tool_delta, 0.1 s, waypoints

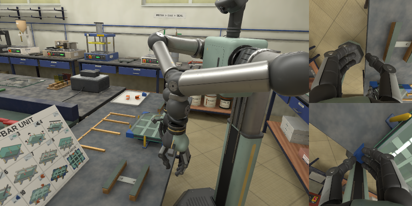R 85 511 839, 1 100 0, -50 1 87, 11, tips 0 -19 146, 23 12 146, 0 10 147, -23 9 147. L 85 466 573, 1 100 0, -94 1 34, 22, tips 0 21 145, 23 -19 147, 0 -19 146, -23 -18 146. Base. Camera 1456, 1 36 93, 100 -3 0

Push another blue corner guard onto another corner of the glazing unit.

R500511500501500498489t500528486i500489495m500485493r500485493 L500500500500500501499t500500499i500500499m500500500r500500500 B500499500
